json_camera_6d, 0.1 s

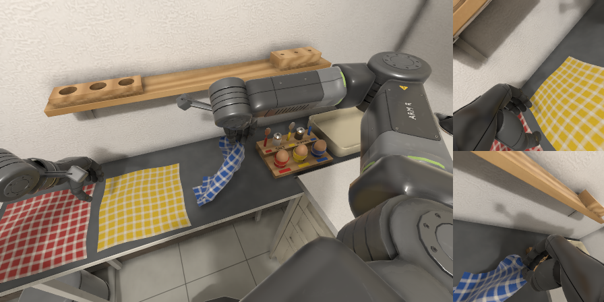R 20 -29 577, 0 68 73, 27 -71 65, 0, tips 15 44 122, 20 58 124, 5 57 125, -13 54 121, -28 56 109. L -361 99 552, 0 69 72, 3 72 -69, 46, tips 15 -16 124, 21 -77 125, 4 -78 125, -13 -78 122, -27 -81 109. Base. Head -34 46. Camera 576, 0 -70 -72
{"right": {"position": [0.020, -0.029, 0.577], "rotation": [-0.963, -0.197, 0.184, 0.270, -0.706, 0.654], "gripper": 0.000, "thumb": [0.015, 0.044, 0.122], "index": [0.020, 0.058, 0.124], "middle": [0.005, 0.057, 0.125], "ring": [-0.013, 0.054, 0.121], "little": [-0.028, 0.056, 0.109]}, "left": {"position": [-0.361, 0.099, 0.552], "rotation": [0.999, -0.022, 0.023, 0.032, 0.719, -0.694], "gripper": 0.046, "thumb": [0.015, -0.016, 0.124], "index": [0.021, -0.077, 0.125], "middle": [0.004, -0.078, 0.125], "ring": [-0.013, -0.078, 0.122], "little": [-0.027, -0.081, 0.109]}, "base": [0.000, 0.000, 0.000], "head": [-0.601, 0.800]}

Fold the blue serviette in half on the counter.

{"right": {"position": [0.020, -0.050, 0.562], "rotation": [-0.992, -0.097, 0.078, 0.124, -0.750, 0.650], "gripper": 0.000, "thumb": [0.016, 0.052, 0.118], "index": [0.020, 0.053, 0.122], "middle": [0.005, 0.053, 0.123], "ring": [-0.013, 0.054, 0.121], "little": [-0.028, 0.056, 0.109]}, "left": {"position": [-0.361, 0.100, 0.552], "rotation": [1.000, -0.022, 0.023, 0.032, 0.719, -0.694], "gripper": 0.047, "thumb": [0.015, -0.017, 0.124], "index": [0.021, -0.078, 0.125], "middle": [0.004, -0.078, 0.125], "ring": [-0.013, -0.078, 0.122], "little": [-0.027, -0.081, 0.109]}, "base": [0.000, 0.000, 0.000], "head": [-0.603, 0.797]}
